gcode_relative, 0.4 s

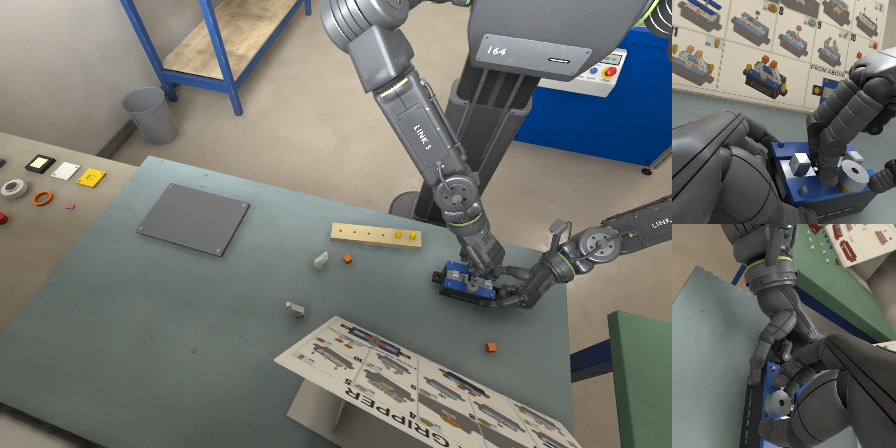R 486 -1 62, 0 0 -100, 42 91 0, 27, tips 12 19 104, 20 59 105, 5 59 105, -8 33 53, -18 33 48. L 511 34 29, 0 -85 -53, -100 0 0, 36, tips 13 -7 104, 13 -73 105, 5 -37 53, -8 -36 47, -18 -35 43. Base. Camera 855 -163 677, -52 -17 -84, -30 95 -1

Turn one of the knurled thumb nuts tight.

T1 G91 G1 X1.4 Y-2.6 Z0.9 A-0.1 B0.0 C8.7 S26.8
T1 M100 (ring) 0.0 0.0 1.1
T1 M100 (little) 0.9 -1.0 0.8
T2 G91 G1 X0.1 Y-0.1 Z0.0 A0.0 B0.0 C0.0 S20.5
T2 M100 (thumb) 0.0 -7.4 -1.3
T2 M100 (index) 0.3 8.1 -2.3
